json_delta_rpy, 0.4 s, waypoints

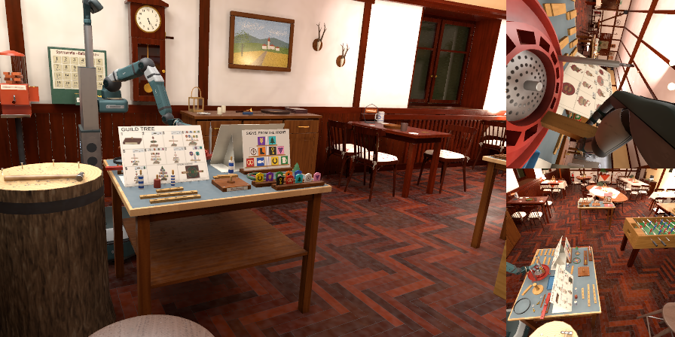R 423 -602 919, -7 -82 -56, 94 -24 24, 13, tips 13 25 125, 16 61 125, 7 45 63. Base. Camera -286 -2681 1311, 46 85 -25, 88 -47 5

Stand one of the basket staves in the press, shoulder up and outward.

{"arm": {"position": {"x": -1.6, "y": 0.6, "z": -4.3}, "rotation": {"roll": 0.3, "pitch": -0.1, "yaw": 0.0}, "grip": 0.00, "thumb": {"thumb_x": 3.0, "thumb_y": 12.0, "thumb_z": -3.0}, "index": {"index_x": 1.2, "index_y": -10.9, "index_z": -4.1}, "middle": {"middle_x": 0.0, "middle_y": 0.0, "middle_z": 0.1}}}
